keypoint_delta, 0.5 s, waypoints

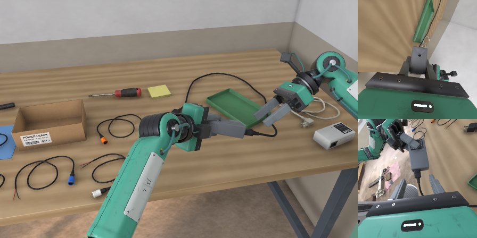R 225 476 640, -77 56 -30, -8 39 92, 64. L 92 493 633, 65 43 63, 21 -89 40, 35. Camera 1417, 0 60 80, 100 1 0

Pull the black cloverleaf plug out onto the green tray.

R471529486497504517499489481 L500500500492530486507468514
